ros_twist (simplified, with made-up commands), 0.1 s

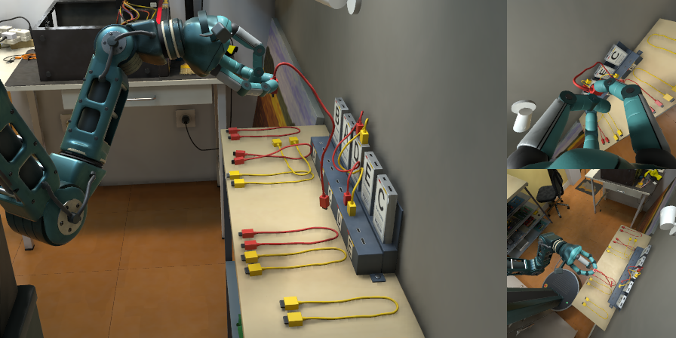R 350 -416 334, 0 -87 -50, 0 50 -87, 17, tips 0 22 125, 12 7 150, -12 7 151. Base. Camera -597 -290 688, 87 -9 -48, -10 -99 0

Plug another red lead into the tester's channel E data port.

twist: {linear: {x: 0.000, y: 0.000, z: 0.000}, angular: {x: 0.00, y: 0.00, z: 0.00}}
gripper: {position: 0.002}
thumb: {thumb_x: 0.000, thumb_y: 0.000, thumb_z: 0.000}
index: {index_x: 0.000, index_y: 0.000, index_z: 0.000}
middle: {middle_x: 0.000, middle_y: 0.000, middle_z: 0.000}
cmd_vel: {linear: {x: 0.000, y: 0.000}, angular: {z: 0.00}}
